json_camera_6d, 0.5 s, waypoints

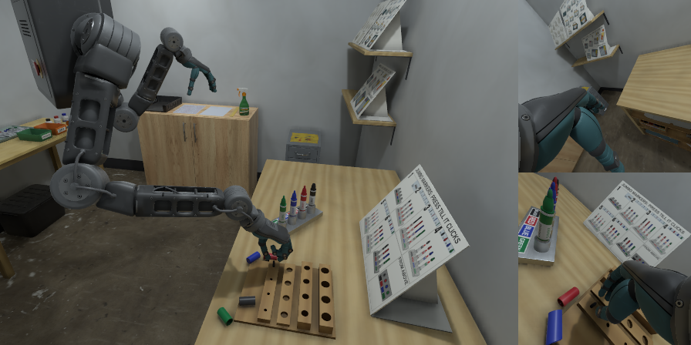R 43 242 866, -1 90 44, 100 -3 9, 18, tips 15 30 124, 23 63 125, 6 63 125, -10 40 66. L -235 -337 1228, -2 90 44, -76 28 -59, 96, tips 15 12 123, 21 -106 124, 4 -106 125, -13 -107 122. Camera 669, 2 -90 -44
{"right": {"position": [0.043, 0.242, 0.866], "rotation": [-0.097, -0.437, 0.894, 0.995, -0.030, 0.094], "gripper": 0.018, "thumb": [0.015, 0.030, 0.124], "index": [0.023, 0.063, 0.125], "middle": [0.006, 0.063, 0.125], "ring": [-0.010, 0.040, 0.066]}, "left": {"position": [-0.235, -0.337, 1.228], "rotation": [0.654, 0.348, -0.672, -0.756, 0.277, -0.593], "gripper": 0.096, "thumb": [0.015, 0.012, 0.123], "index": [0.021, -0.106, 0.124], "middle": [0.004, -0.106, 0.125], "ring": [-0.013, -0.107, 0.122]}}

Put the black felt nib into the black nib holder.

{"right": {"position": [0.044, 0.253, 0.877], "rotation": [-0.089, -0.438, 0.895, 0.996, -0.018, 0.090], "gripper": 0.017, "thumb": [0.015, 0.030, 0.124], "index": [0.023, 0.063, 0.125], "middle": [0.006, 0.064, 0.125], "ring": [-0.010, 0.040, 0.066]}, "left": {"position": [-0.235, -0.337, 1.228], "rotation": [0.655, 0.347, -0.671, -0.755, 0.278, -0.594], "gripper": 0.096, "thumb": [0.015, 0.012, 0.123], "index": [0.021, -0.106, 0.124], "middle": [0.004, -0.106, 0.125], "ring": [-0.013, -0.107, 0.122]}}
